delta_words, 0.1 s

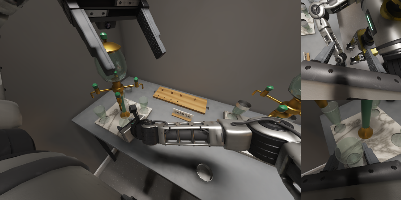R -124 422 280, -61 57 55, 67 0 74, 56. L -21 53 153, 46 71 -53, -76 0 -65, 80. Base. Head 25 43. Camera 510, 0 68 73, 100 0 0

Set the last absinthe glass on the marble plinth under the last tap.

R down 1 tipaway 0 open 24 L right 0 B500500500
